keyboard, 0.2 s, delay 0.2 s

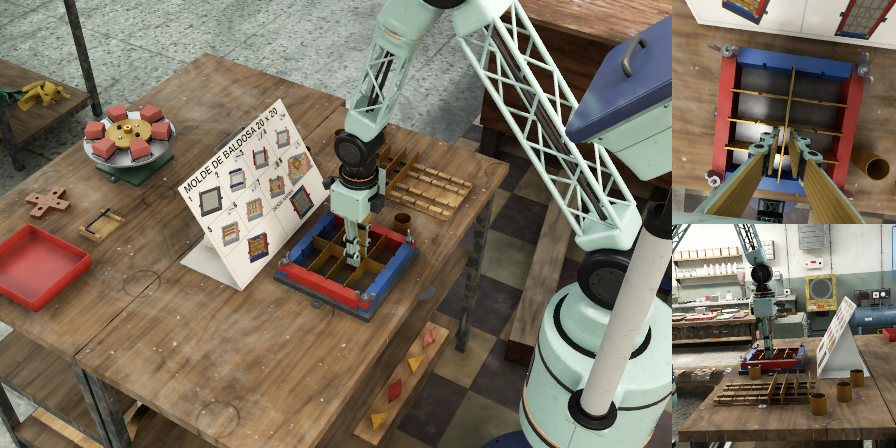R 47 1343 1341, 0 100 0, 52 0 85, 20. Base. Camera 1403, 0 68 73, 100 0 0

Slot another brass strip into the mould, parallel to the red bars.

> d1 r14 w2 q1
